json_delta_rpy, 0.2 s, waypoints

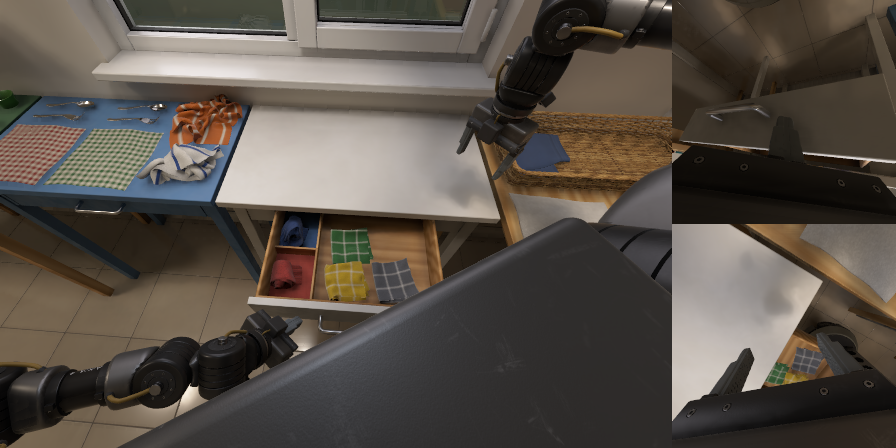R 380 -521 963, 0 0 -100, -98 -18 0, 89. L 288 -11 747, 25 -62 -74, 93 38 0, 0. Base. Head -26 57. Camera 113 -31 1404, 49 -24 -84, -44 -90 0

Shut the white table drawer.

{"right": {"position": {"x": -0.2, "y": 0.5, "z": 0.2}, "rotation": {"roll": -0.1, "pitch": 0.0, "yaw": 0.0}}, "left": {"position": {"x": 6.5, "y": -3.0, "z": -1.3}, "rotation": {"roll": -0.6, "pitch": 0.0, "yaw": 0.6}}}
